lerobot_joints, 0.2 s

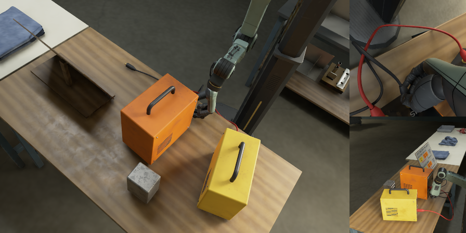R joints -86 -10 122 -6 -93 -104, 177 365 70, 69 33 -65, -70 9 -70, 14, tips 21 48 148, 31 82 150, 8 79 149, -14 52 67. Torso joints 712. Base. Camera 49 1135 1118, 14 -55 -83, -91 -40 12
{"j1.pos": -85.8, "j2.pos": -10.1, "j3.pos": 121.8, "j4.pos": -5.9, "j5.pos": -92.5, "j6.pos": -104.2, "grip.pos": 12, "thumb_x.pos": 21.1, "thumb_y.pos": 47.8, "thumb_z.pos": 147.8, "index_x.pos": 30.8, "index_y.pos": 82.4, "index_z.pos": 149.8, "middle_x.pos": 8.3, "middle_y.pos": 79.2, "middle_z.pos": 149.0, "ring_x.pos": -13.5, "ring_y.pos": 51.6, "ring_z.pos": 67.3, "t1.pos": 712.2, "forward.pos": 0.0, "left.pos": 0.0, "turn_left.pos": 0.0}

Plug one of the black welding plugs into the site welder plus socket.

{"j1.pos": -85.4, "j2.pos": -9.3, "j3.pos": 121.1, "j4.pos": -5.8, "j5.pos": -92.5, "j6.pos": -104.5, "grip.pos": 0, "thumb_x.pos": 23.6, "thumb_y.pos": 74.0, "thumb_z.pos": 136.7, "index_x.pos": 28.7, "index_y.pos": 68.0, "index_z.pos": 145.8, "middle_x.pos": 7.5, "middle_y.pos": 66.0, "middle_z.pos": 143.5, "ring_x.pos": -13.5, "ring_y.pos": 52.1, "ring_z.pos": 67.7, "t1.pos": 712.1, "forward.pos": 0.0, "left.pos": 0.0, "turn_left.pos": 0.0}
